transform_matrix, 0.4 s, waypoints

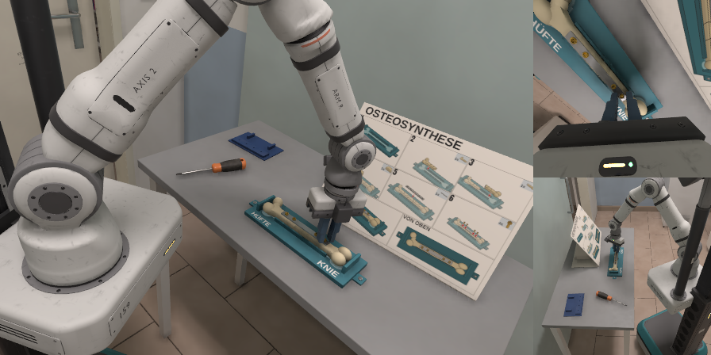R 469 268 53, 0 0 -100, 88 47 0, 14. Base. Camera 433 -363 596, -15 82 -56, 96 26 12
matrix: -0.474 0.881 -0.001 0.469 0.881 0.474 -0.004 0.268 -0.003 -0.003 -1.000 0.053; gripper: 0.014
base: 0.000 0.000 0.000

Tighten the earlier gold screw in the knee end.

matrix: -0.474 0.880 -0.001 0.469 0.880 0.474 -0.004 0.269 -0.003 -0.002 -1.000 0.052; gripper: 0.000
base: 0.000 0.000 -0.001
